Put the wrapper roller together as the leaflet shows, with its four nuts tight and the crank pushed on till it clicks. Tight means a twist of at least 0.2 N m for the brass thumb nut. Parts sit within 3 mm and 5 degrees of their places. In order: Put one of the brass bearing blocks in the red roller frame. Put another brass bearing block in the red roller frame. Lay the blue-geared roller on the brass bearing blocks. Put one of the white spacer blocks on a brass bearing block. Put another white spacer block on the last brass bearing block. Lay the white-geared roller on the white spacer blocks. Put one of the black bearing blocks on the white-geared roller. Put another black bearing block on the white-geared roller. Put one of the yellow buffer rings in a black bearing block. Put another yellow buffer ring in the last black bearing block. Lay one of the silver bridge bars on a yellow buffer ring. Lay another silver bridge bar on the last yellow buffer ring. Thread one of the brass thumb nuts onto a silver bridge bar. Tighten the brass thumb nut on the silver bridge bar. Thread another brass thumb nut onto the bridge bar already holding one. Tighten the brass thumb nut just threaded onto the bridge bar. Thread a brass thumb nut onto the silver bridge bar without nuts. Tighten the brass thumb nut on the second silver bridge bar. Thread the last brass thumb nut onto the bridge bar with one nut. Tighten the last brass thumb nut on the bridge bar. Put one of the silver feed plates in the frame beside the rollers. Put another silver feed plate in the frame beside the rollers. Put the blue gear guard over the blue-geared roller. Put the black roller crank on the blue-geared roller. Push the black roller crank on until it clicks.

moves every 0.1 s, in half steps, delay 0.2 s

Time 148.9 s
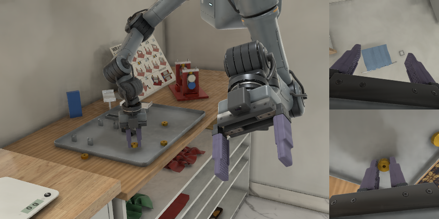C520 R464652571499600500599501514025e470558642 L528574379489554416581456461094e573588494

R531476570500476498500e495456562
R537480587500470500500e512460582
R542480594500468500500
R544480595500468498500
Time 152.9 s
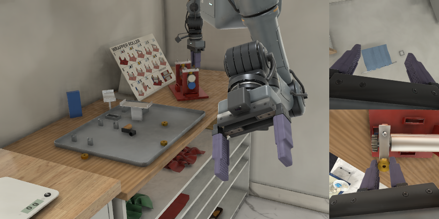C520 R531623722500600500462500592025e553484700 L528574379489554416581456461094e574588494

R500502500502528500500
R500502500502556500500e521510498
R500502500500580500500
R500502500500598500500
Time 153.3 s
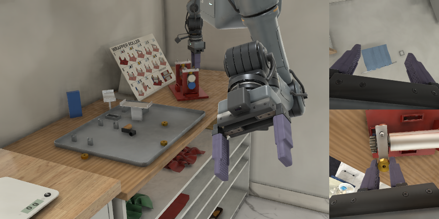C520 R531623722500600500490500599024e555485700 L528574379489554416581456461094e574588494

R500502500502604500500e532518494
R500502500500604500500
R500502500500604500500e532520494
R500502500500606500500
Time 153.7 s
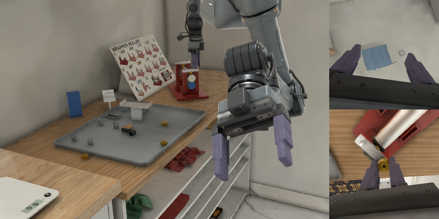C520 R531623722500600500555500583024e561488699 L529574379489554416581456461094e574588494

R500502500500606500500e530524494
R500502500500604500500
R498502500500604500500e530530492
R498502500500606500500
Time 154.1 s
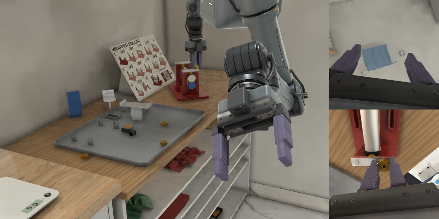C520 R531623722500600500598500518024e568493698 L529574379489554416581456461094e574588494

R498502500500606500500
R498502500500604500500e524528491
R498502500500604500500
R498502500500604500500e529536488
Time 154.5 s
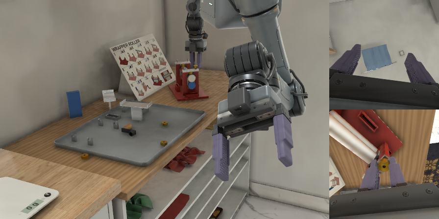C520 R531623722500600500574500433024e574499696 L529574379489554416581456461094e574588494

R498502500500604500500
R498502500500604500500
R498502500500604500500e518538490
R498502500500606502500
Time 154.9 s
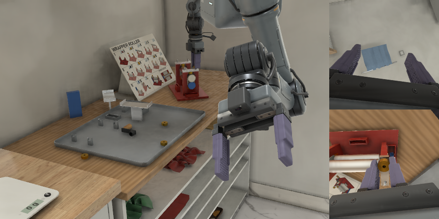C520 R531623722500600500514500401024e580506693 L529574379489554416581456461094e574588494

R498502500500606502500
R498502500500604500500e515540487
R498502500500604502500
R498502500500602502500
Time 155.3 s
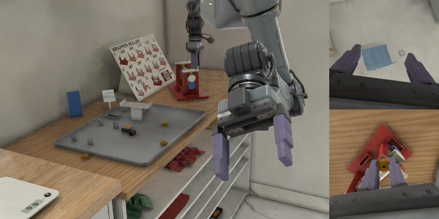C520 R531623722500600500438501421024e584514690 L529574379489554416581456461094e574588494

R498502500500588500500e506520493
R498502500500566502500e500502500
R498502500500536502500
R498502500500512500500
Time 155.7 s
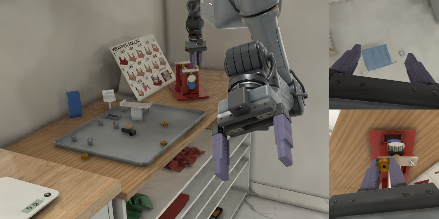C520 R531624722500600500403500476024e585518688 L529574379489554416581456461094e574588494

hold
hold
R498502500500498500515
R498502500500498502509
hold
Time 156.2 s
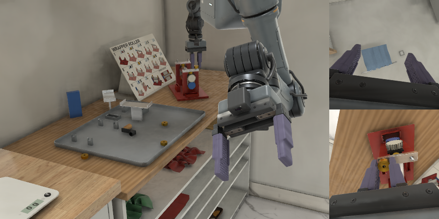C520 R531624722500600500402500481024e585518688 L529574379489554416581456461094e574588494

hold
R500500500500496500500
R502500500500472500500
R500500500500444500500
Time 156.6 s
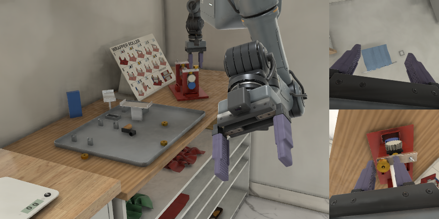C520 R531624722499600500402499480033e585518688 L529574379489554416581456461094e574589494

R500500502500418500500
R500500500500400500500e483468515
R500500500502394500500
R500500500502392500500e483466513
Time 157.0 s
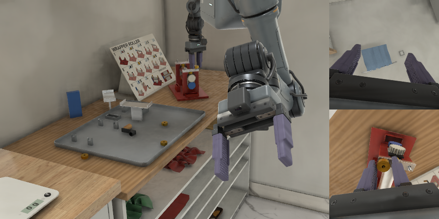C520 R531624722500600500430500429033e583512691 L528574379489554416581456461094e574589494

R502500500500392500500
R500500500500392500500
R500500500500392500500e477468512
R500498500500392500500
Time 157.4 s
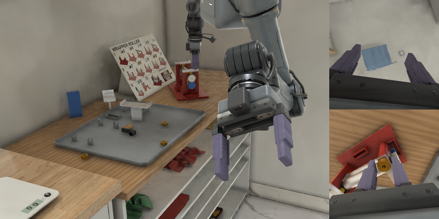C520 R531624722500600500505500400033e578503694 L529574379489554416581456461094e574588494

R500500500500392500500
R500500500500392500500e473474511
R500500500502392500500
R502500500502392500500
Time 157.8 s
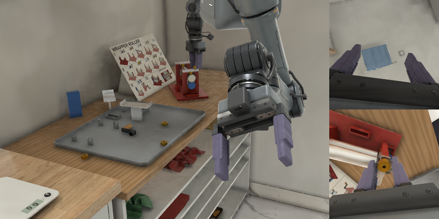C520 R531624722500600500577500437033e572497697 L528574379489554416581456461094e574588494

R500500500500392500500e474476507
R498498502500392500500
R500500500500392500500
R500500500500392500500e470480506
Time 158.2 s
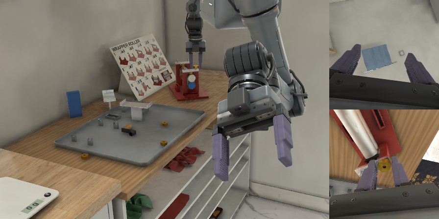C520 R531624722500600500599500515033e565491699 L529574379489554416581456461094e574588494

R500500500500392502500
R500500500500394500500
R500500500500394500500e473486505
R500500500500392500500
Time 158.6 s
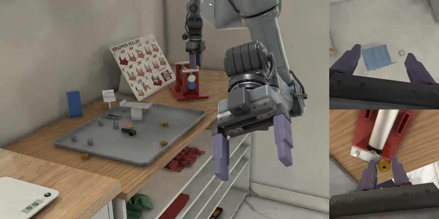C520 R531624722500600500547500588033e558487700 L529574379489554416581456461094e574588494

R502500500500392500500
R500500500500392500500e475490503
R498500500500392500500
R500500500500396500500
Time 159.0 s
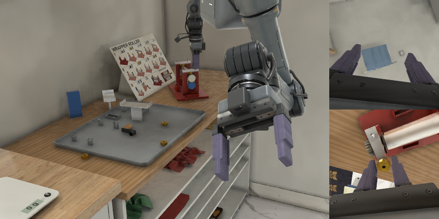C520 R531624722500600500466500594033e552484701 L528574379489554416581456461094e574588494

R502500500500410500500
R500500500500432500500e485496501
R500500500500462500500
hold
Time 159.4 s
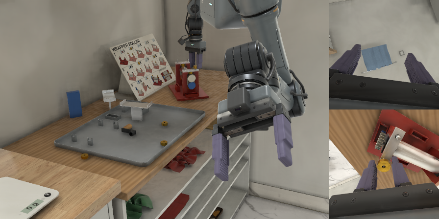C520 R531624722500600500418500558033e546482701 L529574379489554416581456461094e574588494

R500500500500498500500
R500500500500500500467
hold
hold
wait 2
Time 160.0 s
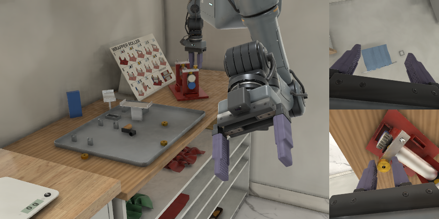C520 R531624722500600500417500556033e546482701 L528574379489554416581456461094e574588494

hold
R500500500500504500500
R500500500500528500500
R500500500500556500500
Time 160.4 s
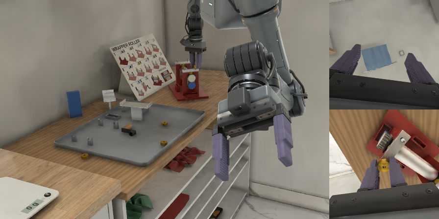C520 R531624722500600500418500557024e546482701 L529574379489554416581456461094e574588494

R500500500500582500500e525508499
R500500500500600500500
R500500500500606500500
R500500500500608500500e531512496
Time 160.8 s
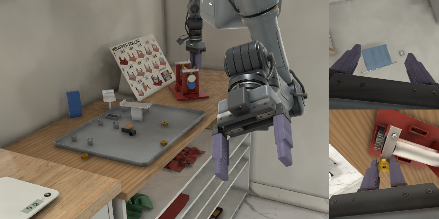C520 R531624722500600500454500589024e551484701 L528574379489554416581456461094e574588494

R500500500500608500500
R500500500500608500500
R500500500500608500500e534516495
R500500500500608500500
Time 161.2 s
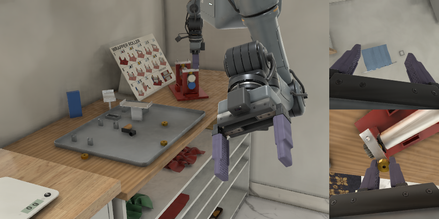C520 R531624722500600500534500594024e557486700 L529574379489554416581456461094e574588494

R500500500500608500500
R500500500500608500500e534520493
R498500500500608500500
R498500500500608500500
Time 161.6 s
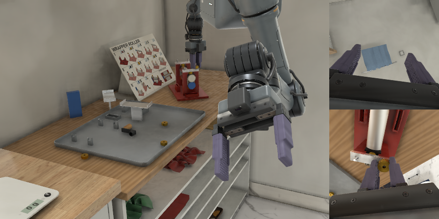C520 R531624722500600500596500528024e564491699 L528574379489554416581456461094e574588494

R498500500500608500500e530526492
R498500500500608500500
R498500500500608500500
R498500500500608500500e529530490
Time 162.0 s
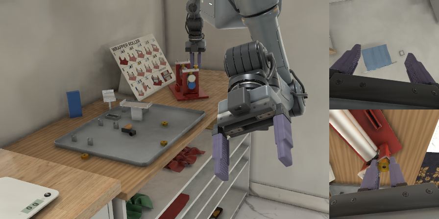C520 R531624722500600500590500457024e571496697 L528574379489554416581456461094e574588494

R498500500500608500500
R498500500500608500500e531534486
R498500500500608500500
R498500500500608500500
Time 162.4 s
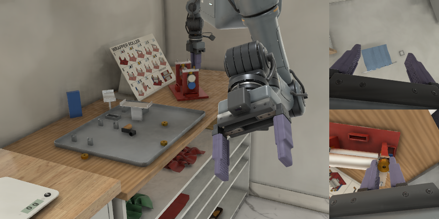C520 R531624722500600500519500402024e577503694 L529574379489554416581456461094e574588494

R498500500500608500500e521536488
R498500500500608500500
R498500500500608500500
R498500500500604500500e517538485
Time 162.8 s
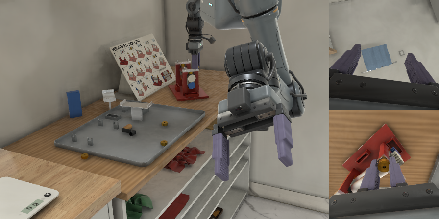C520 R531624722500600500448500414024e582510692 L529574379489554416581456461094e573589494

R498500500500590500500
R498500500500568500500
R498500500500538500500
hold
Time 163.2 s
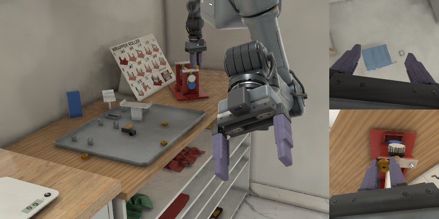C520 R531624722500600500404500470024e585517689 L529574379489554416581456461094e574588494

hold
R498500500500500500515
R498500500500500500509
hold
hold
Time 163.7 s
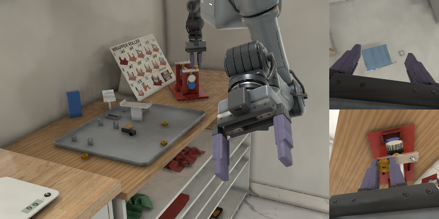C520 R531624722500600500402500481024e585517689 L529574379489554416581456461094e574588494

hold
hold
R502500500500494500500
R500500500500472500500
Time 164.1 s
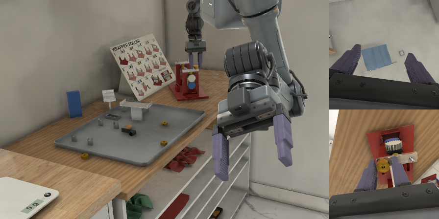C520 R531624722500600500402500481033e585517689 L529574379489554416581456461094e574588494

R500500500500446500500e495488505
R500500502500418500500
R502500500500400500500
R500500500500394502500
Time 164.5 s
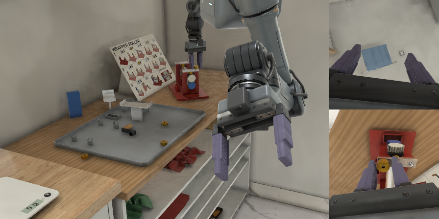C520 R531624722500600500423500437033e583514690 L529574379489554416581456461094e574588494

R500500500500392502500e483468511
R500500500500392500500
R500500500502392500500
R500498500502392500500e477464512
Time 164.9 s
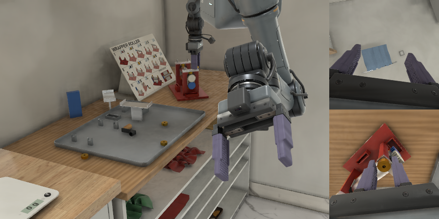C520 R531624722500600500484500401033e579506693 L529574379489554416581456461094e574588494

R502500500500392500500
R500500500500392500500e473470511
R500500500500392500500
R500500500500392500500e474474509
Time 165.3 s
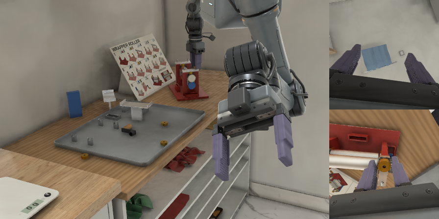C520 R531624722500600500562500422033e573498696 L528574379489554416581456461094e574588494

R500500500500392500500
R500500500500392500500
R500498500500392500500e474478507
R500500500500392502500
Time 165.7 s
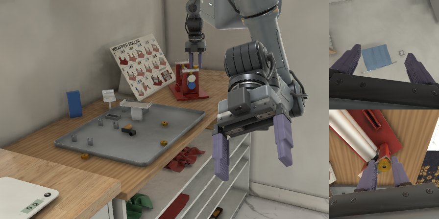C520 R531624722500600500600500504033e566492698 L528574379489554416581456461094e574588494

R500500500500392502500
R500500502502392500500e473482505
R500500500502392500500
R500500498500392500500
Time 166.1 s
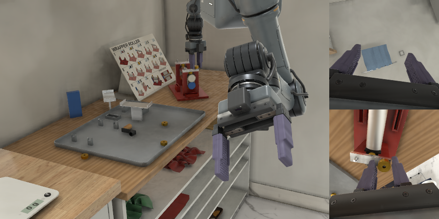C520 R531624722500600500571500570033e560488700 L528574379489554416581456461094e574588494

R500500500500392500500e471486504
R500500500500392500500
R500500500500392500500
R500500500500392500500e475490503
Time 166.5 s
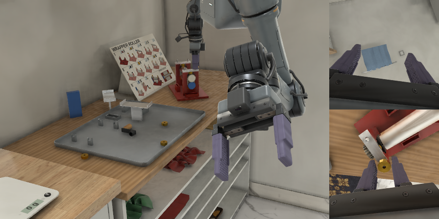C520 R531624722500600500486500599033e553485701 L529574379489554416581456461094e574588494

R500500500500396500500
R500500500500412500500
R500500500500432500500
R500500500500462500500
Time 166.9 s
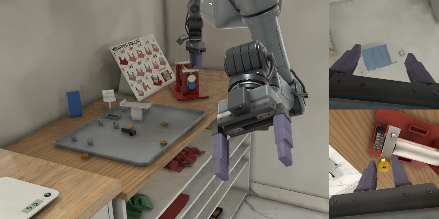C520 R531624722500600500428500569033e547483701 L529574379489554416581456461094e574588494

R500500500500488500500
hold
R500498502500500500467
hold
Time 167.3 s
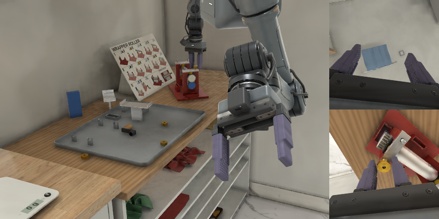C520 R531624722500600500417500556033e545482701 L528574379489554416581456461094e574588494

hold
hold
hold
hold
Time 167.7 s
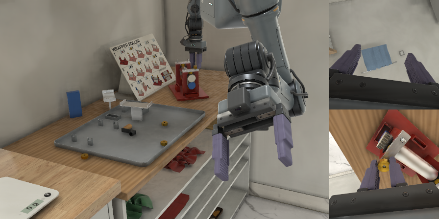C520 R531624722500600500417500556025e545482701 L529574379489554416581456461094e574588494

R500500500500506500500e508504500
R500500500500528500500e515504499
R500500500500554500500
R500500500500582500500
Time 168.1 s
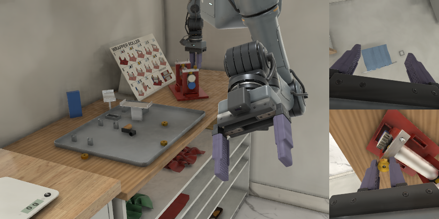C520 R531624722500600500423500563024e547483701 L528574379489554416581456461094e574588494

R500500500500600500500e527510497
R500500500500606500500
R500500500500608500500
R500500500500608500500e533514497
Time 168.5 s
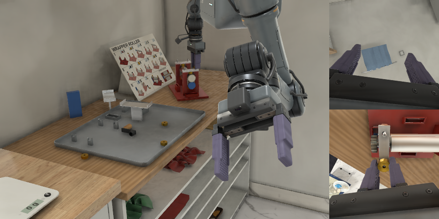C520 R531624722500600500493500600024e552484701 L529574379489554416581456461094e574588494

R500500500500608500500
R500500500500608500500
R500502500500608500500e532516494
R498502500500608500500
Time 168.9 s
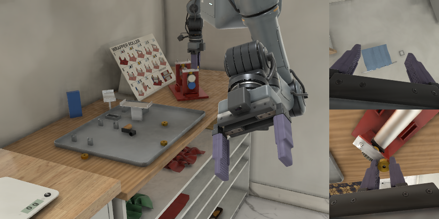C520 R531624722500600500569500572024e558487700 L528574379489554416581456461094e574588494

R498502500500608500500
R500502500500608500500e532520492
R498502500500608500500
R498502500500608500500e535528491
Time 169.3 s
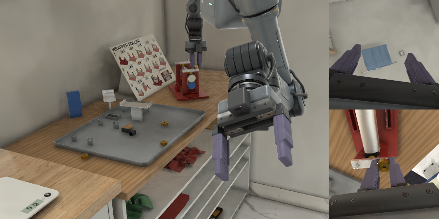C520 R531624722500600500600500508024e565492698 L528574379489554416581456461094e574588494

R498502500500608500500
R498502500500608500500
R498502500500608500500e526530491
R498502500500608500500
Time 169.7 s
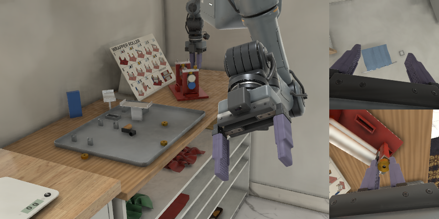C520 R531624722500600500565500424024e572497696 L529574379489554416581456461094e574588494

R498502500500608500500e529532488
R498502500500608500500
R498502500500608500500e525538487
R498502500500610502500
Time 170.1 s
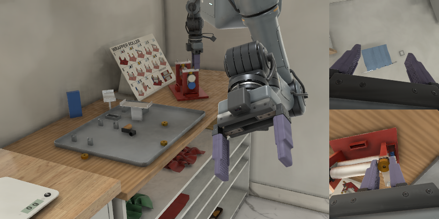C520 R531624722500600500499500400024e578504694 L529574379489554416581456461094e574588494

R498502500500608502500
R498502500500608500500e519536486
R498502500500604500500
R498502500500590500500
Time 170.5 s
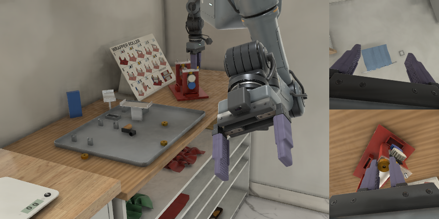C520 R531624722500600500418500442024e583512691 L529574379489554416581456461094e574588494

R498502500500568500500e511530488
R498502500500538500500 Le502498500
hold
R498502500500502500500
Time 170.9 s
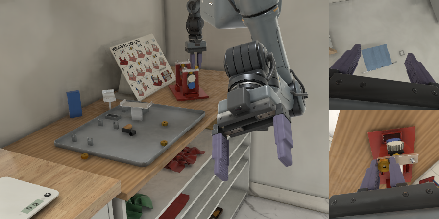C520 R531624722500600500402500480024e585518688 L529574379489554416581456461094e574588494

hold
R498502500500498500514
R498502500500498500509
hold
hold
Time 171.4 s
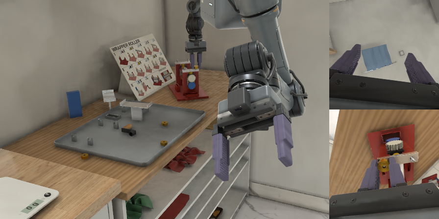C520 R531624722500600500402500481028e585519688 L529574379489554416581456461094e574588494

R500500502500494500500
R502498502500472500500
R500498500500444500500
R500500500500418500500
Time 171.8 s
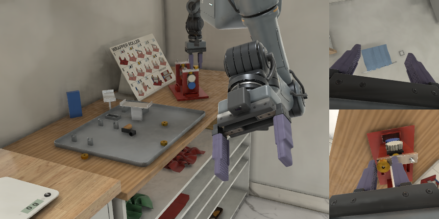C520 R531624722500600500406500466033e585518689 L529574379489554416581456461094e574588494

R500500500500400500500
R500500500500394502500e485466511
R500500500500394502500
R502500500502392500500
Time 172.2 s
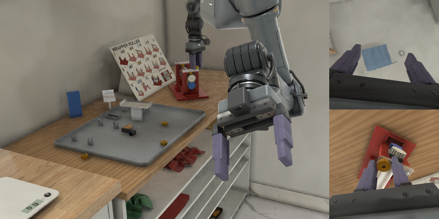C520 R531624722500600500455499411033e581510692 L528574379489554416581456461094e574588494

R500500500502390500500e479464512
R500500500500392500500
R500500500500392500500e475470511
R500498500500392500500
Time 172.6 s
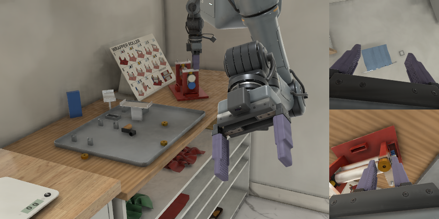C520 R531624722500600500526500403033e576502695 L529574379489554416581456461094e574588494

R500500498500392500500
R500500500500392500500e471474510
R500500502500392500500
R500500502502392500500
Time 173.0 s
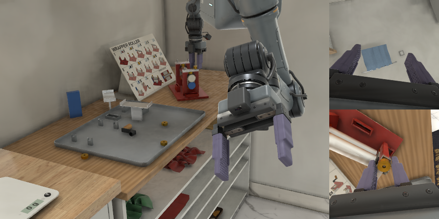C520 R531624722500600500593500464033e570495697 L528574379489554416581456461094e574588494

R500500500500392502500e476478505
R500500498500392500500
R502500500502394500500
R500500500500392500500e470482506
